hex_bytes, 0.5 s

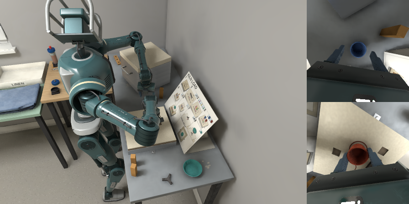R -13 948 790, 0 100 0, -60 0 -80, 57. L -41 960 1079, 3 98 21, 99 -1 -12, 78. Base. Camera 1038, 0 69 73, 100 0 0

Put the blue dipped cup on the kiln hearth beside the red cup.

7FF7FA7ED8047F48006048028017F98008008004A1800800800
